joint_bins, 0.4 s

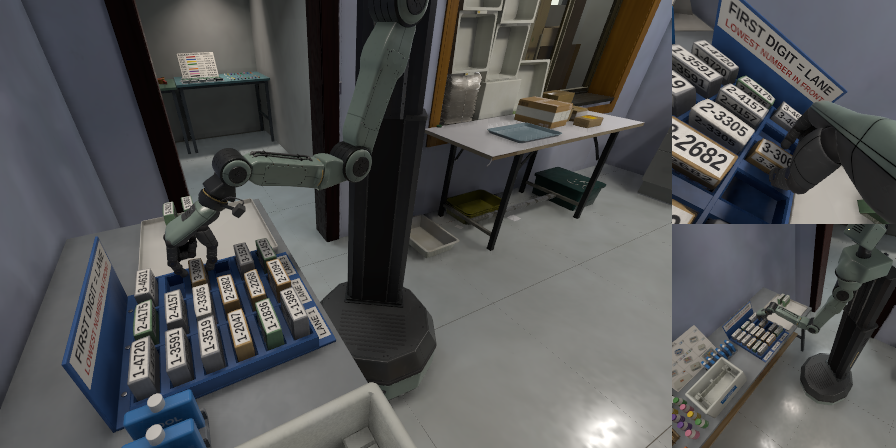R joints 46 15 93 -7 -70 11, 496 -443 82, 1 -2 -100, 54 -84 2, 23, tips 19 27 149, 20 85 150, 8 52 86, -13 49 75. Torso joints 730. Base. Camera 1047 -25 587, -84 -12 -54, -13 99 -1

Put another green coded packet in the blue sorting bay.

150 130 152 143 104 105 50 128 128 128 128 128 128 128 128 128 128 128 130 128 128 128 128
